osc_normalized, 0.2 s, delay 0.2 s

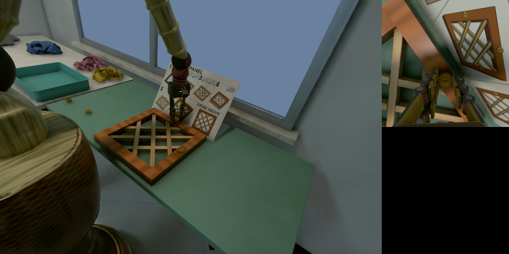R 606 -125 64, 0 0 -100, 81 -59 0, 26. Base. Camera -67 -546 567, 73 37 -57, 52 -85 12

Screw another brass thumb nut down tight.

[0.000, -0.002, 0.000, -0.001, 0.000, -0.716, 0.75, 0.000, 0.000, 0.000]
